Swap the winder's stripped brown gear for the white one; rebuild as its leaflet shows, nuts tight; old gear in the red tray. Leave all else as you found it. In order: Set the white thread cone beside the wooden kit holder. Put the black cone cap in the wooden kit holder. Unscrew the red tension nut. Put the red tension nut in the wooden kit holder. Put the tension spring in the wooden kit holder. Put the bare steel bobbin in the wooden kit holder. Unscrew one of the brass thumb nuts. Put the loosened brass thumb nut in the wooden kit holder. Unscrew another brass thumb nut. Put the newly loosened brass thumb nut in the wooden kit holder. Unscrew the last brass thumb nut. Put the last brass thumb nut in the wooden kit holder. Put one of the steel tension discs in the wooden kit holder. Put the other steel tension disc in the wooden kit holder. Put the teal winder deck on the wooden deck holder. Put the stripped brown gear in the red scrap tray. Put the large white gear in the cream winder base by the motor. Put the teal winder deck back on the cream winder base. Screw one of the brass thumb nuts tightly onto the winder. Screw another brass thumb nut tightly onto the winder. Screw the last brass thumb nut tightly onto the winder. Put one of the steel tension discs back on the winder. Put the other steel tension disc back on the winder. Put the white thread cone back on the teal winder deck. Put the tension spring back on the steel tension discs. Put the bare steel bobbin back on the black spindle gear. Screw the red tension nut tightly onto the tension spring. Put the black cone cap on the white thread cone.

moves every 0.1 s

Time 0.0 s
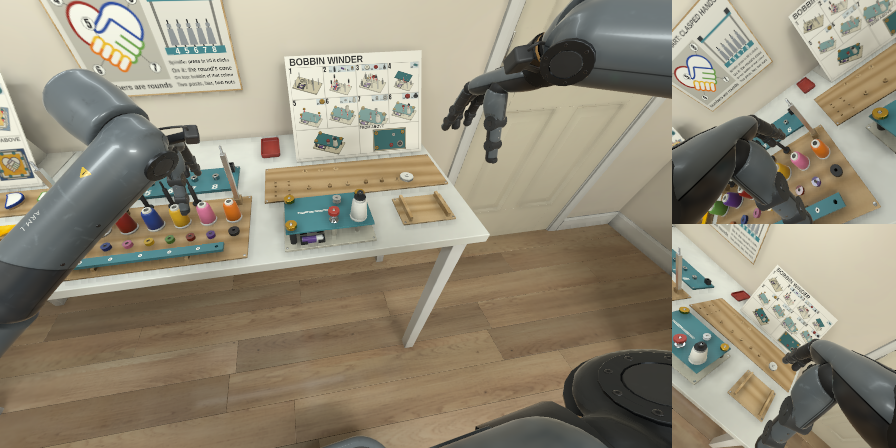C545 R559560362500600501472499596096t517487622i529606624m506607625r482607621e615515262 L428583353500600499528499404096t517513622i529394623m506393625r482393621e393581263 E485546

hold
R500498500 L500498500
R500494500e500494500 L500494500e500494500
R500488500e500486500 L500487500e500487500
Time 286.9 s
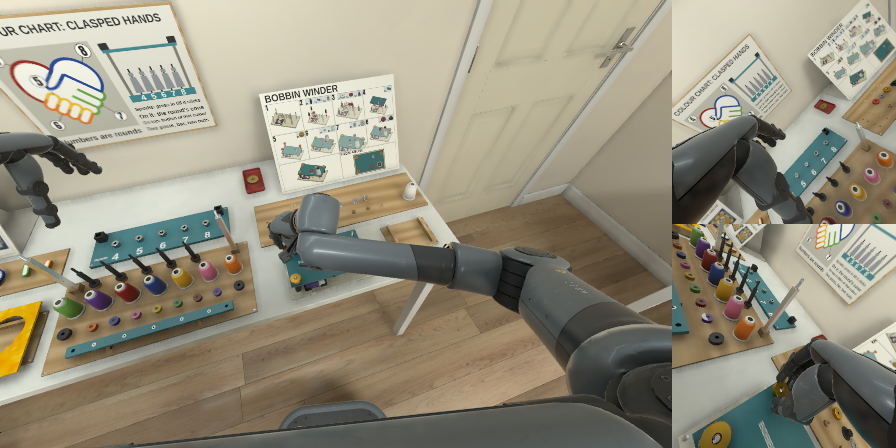C551 R470644344500600500424500566019t517530624i525568625m506564625r487540567e575596298 L392580327500600500511500401096t517513622i529394623m506393625r482393621e383588233 E495552

Rt505536483i498478492m500480490r500500497
R501500500500502500500t507546473i498472488m500474485
R500500500500514500500t506540479i498477491m500479489r500500497
R500499500500526500500t504534484i498480493m500483491r500500497
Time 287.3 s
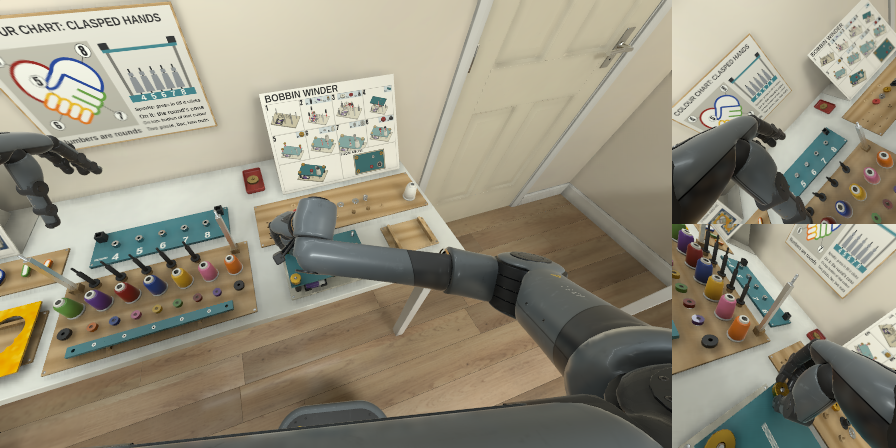C551 R470644343500600500435500576014t515533623i525565624m506562624r487540563e573598297 L392580327500600500511500401096t517513622i529394623m506393625r482393621e383588233 E495552

R500499500500531500500t505532485i499482494m500483492r500500497
R500499500501530500500t507535483i498481493m500481491r500500497
R501499500501519500500t510539479i498479492m500479489r500500497e487506496
Rt512543475i498477490m500476487
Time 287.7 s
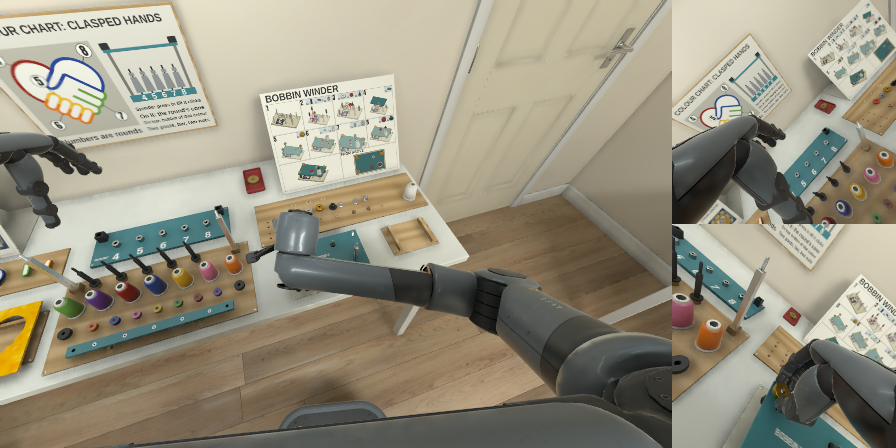C551 R470644343499600500464500593014t512533622i525564624m506563624r487540559e567604293 L392580327500600500511500401096t517513622i529394623m506393625r482393621e383588233 E495552

Rt513544473i498475489m500475486r500501498
hold
R501499501500503500500t514544473r500501499
R501499501500517500500
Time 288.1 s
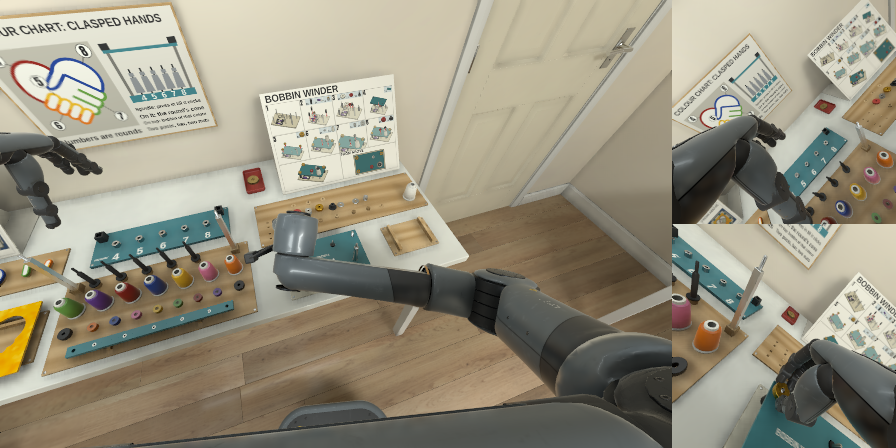C551 R470645343499600500469499595013t512533622i525564624m506562624r487541558e566604293 L392580327500600500511500401096t517513622i529394623m506393625r482393621e383588233 E495552

R500499501500529500500r500501499
R499499500500521500500t514544473m500479488
R497498499500507500500i498473488m500485491r500501499
hold
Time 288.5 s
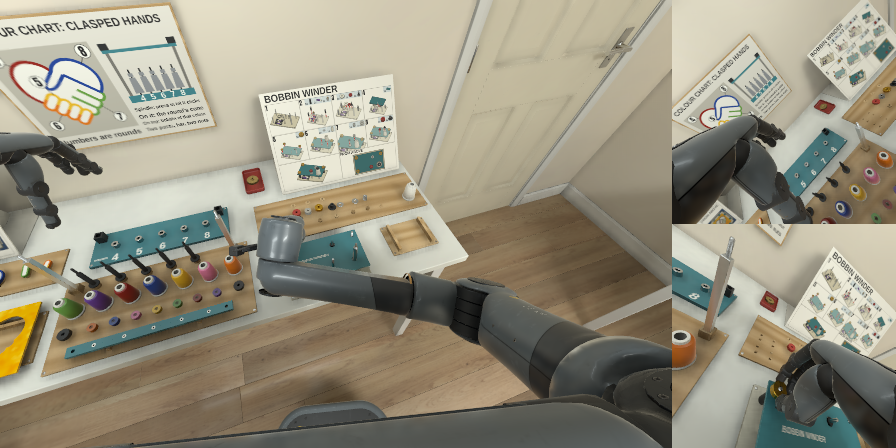C551 R470645343499600500493500600010t513534622i525565625m506557623r486542557e559607290 L392580327500600500511500401096t517513622i529394623m506393625r482393621e383588233 E495552

hold
R497498500500516500500
R497498501500530500500e468502497
R496498500500522500500
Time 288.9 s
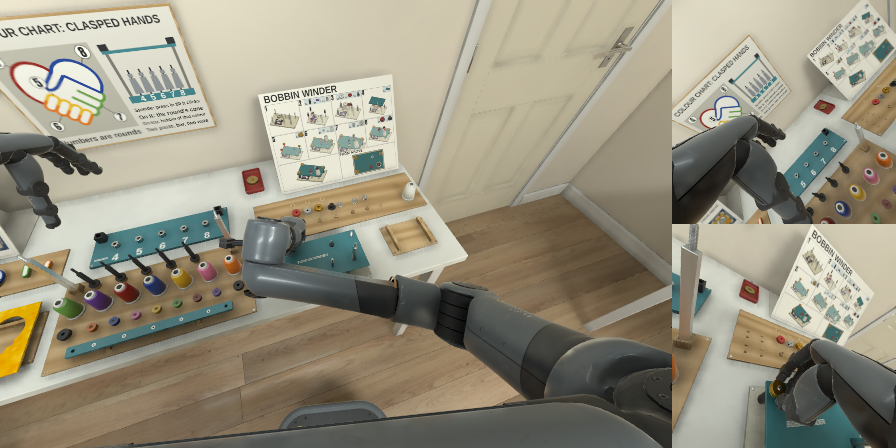C551 R470645343500600500520500598004t512536621i525566625m506547617r486543556e552608289 L391580327500600500511500401096t517513622i529394623m506393625r482393621e383588233 E495552

Rt515541475i498472488
hold
hold
R495498502t513533484i498478492m500496498
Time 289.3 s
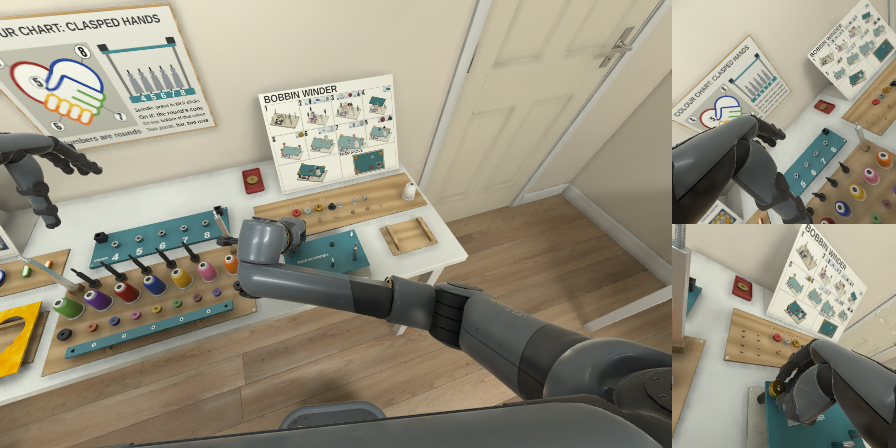C551 R470645343500600500523500597004t512536621i525566625m506547617r486543556e550608289 L391580327500600500511500401096t517513622i529394623m506393625r482393621e382588233 E495552

R495498502t505512496i499492498m500499499
Rt500499500i500501500m500501500
Rt500499500i500501500m500502500
Rt500499500i500502500m500503501
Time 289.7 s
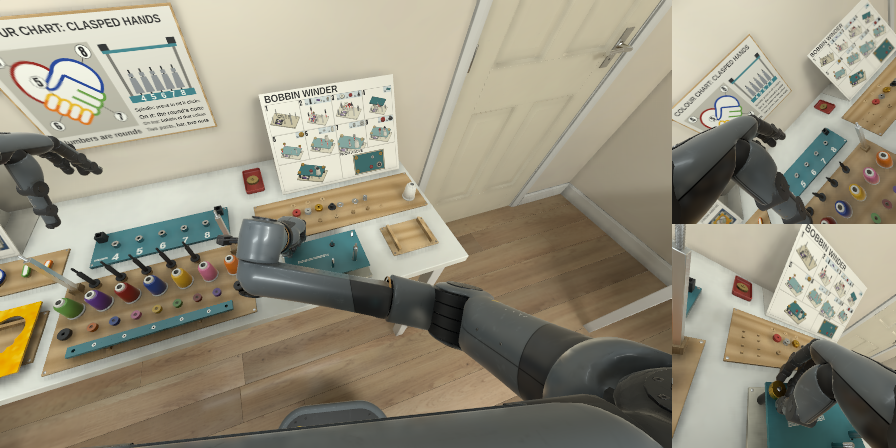C551 R470645343500600500523500597008t511533622i525567625m506546616r486543556e550608289 L391580327500600500511500401096t517513622i529394623m506393625r482393621e383588233 E495552

Rt501499499i500502499m500504501
Rt502494500i501505500m500512504r500499502
Rt504492501m500520507r500499505
Rt505493502i500502501m500525509r500499505
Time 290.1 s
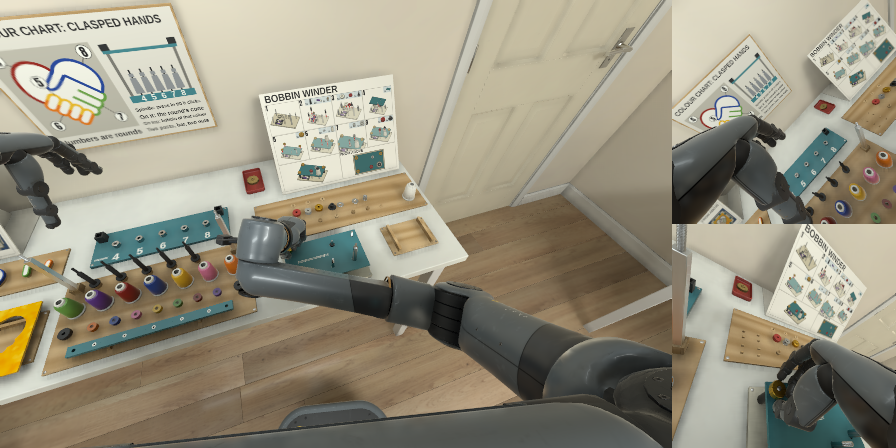C551 R470644343500600500523500597020t514527622i526572625m506554618r487541560e550608289 L391580327500600500511500401096t517513622i529394623m506393625r482393621e383588234 E495552

Rt503497501i500498500m500527509r500499506
R497502502500496500500i500496500m500520506r500499505
R499501500500480500500m500501501r500499504
R502500499499462500500t501500501m500493499
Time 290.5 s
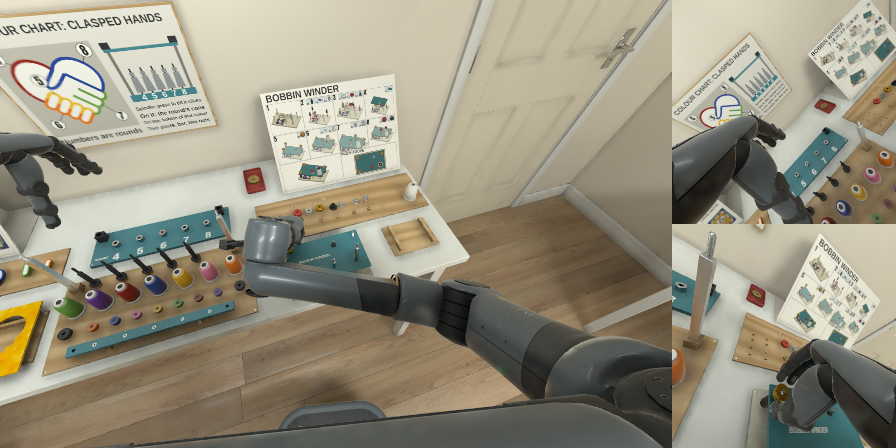C551 R470645343500600500503500600030t516525623i525569625m506575626r487540566e554607290 L392581327500600499511499401096t517513622i529394623m506393625r482393621e384588233 E495552

R504500499499454500500r500500501e546488511 L503499500
R503501500500452501500m500496499r500500501e544483513
R501501500499452501500 L500500501
R500500500499455500500m500499500
